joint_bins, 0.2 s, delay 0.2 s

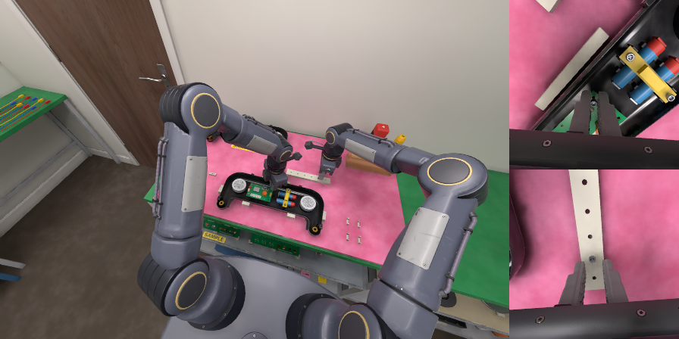R joints 7 62 32 71 -53 68 -52, 584 -113 54, 0 0 -100, 100 0 0, 20. L joints -14 48 5 98 -33 46 -10, 469 69 52, 0 0 -100, -80 -60 0, 8. Torso joints 530. Base. Camera 45 21 716, 58 17 -80, 29 -96 0

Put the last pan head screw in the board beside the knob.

128 129 127 128 127 126 128 46 128 129 128 128 128 127 128 16 128 128 128 128
